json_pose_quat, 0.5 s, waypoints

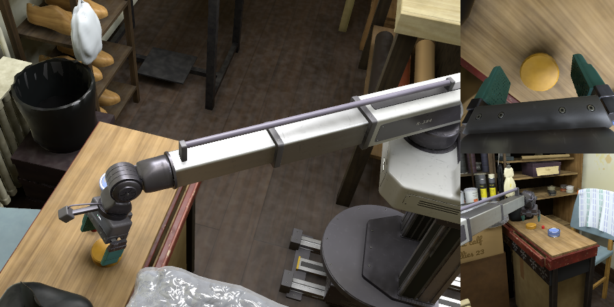R 765 551 799, 27 33 -90, 77 -63 0, 94. Base. Camera 378 1075 1796, 13 -66 -74, -96 -26 6
{"arm": {"position": [0.765, 0.551, 0.799], "rotation": [0.093, -0.882, -0.418, -0.198], "gripper": 0.094}, "base": [0.000, 0.000, 0.000]}

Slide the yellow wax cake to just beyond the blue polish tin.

{"arm": {"position": [0.765, 0.551, 0.760]}}
